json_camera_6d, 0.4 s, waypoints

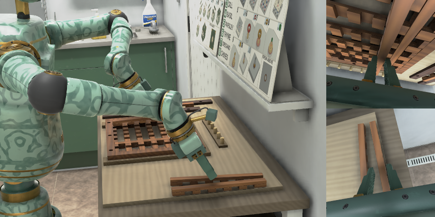R 118 158 1367, 54 79 30, 12 28 -95, 28. L -32 15 1849, 57 77 29, -12 -27 95, 17. Base. Camera 606, -5 -96 -28
{"right": {"position": [0.118, 0.158, 1.367], "rotation": [0.836, -0.546, -0.056, 0.117, 0.277, -0.954], "gripper": 0.028}, "left": {"position": [-0.032, 0.015, 1.849], "rotation": [-0.816, 0.575, 0.060, -0.121, -0.272, 0.955], "gripper": 0.017}, "base": [0.000, 0.000, 0.000]}

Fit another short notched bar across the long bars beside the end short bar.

{"right": {"position": [0.118, 0.168, 1.368], "rotation": [0.836, -0.546, -0.053, 0.116, 0.271, -0.956], "gripper": 0.028}, "left": {"position": [-0.032, 0.015, 1.848], "rotation": [-0.816, 0.575, 0.060, -0.121, -0.272, 0.955], "gripper": 0.000}, "base": [0.000, 0.000, 0.000]}
